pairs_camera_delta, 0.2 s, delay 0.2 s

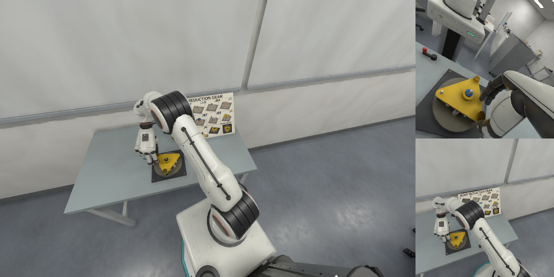R -312 110 851, -1 64 77, 5 77 -64, 46, tips 11 28 177, 34 96 178, 9 96 178, -14 57 94, -30 55 85. Camera 804, 0 -64 -77

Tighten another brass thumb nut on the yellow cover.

position x=-5 y=-11 z=+13 rotation rx=-0.4 ry=+0.5 rz=+0.0 grip=-9 thumb thumb_x=+11 thumb_y=+9 thumb_z=-1 middle middle_x=+0 middle_y=+1 middle_z=+0 little little_x=+1 little_y=+0 little_z=-1
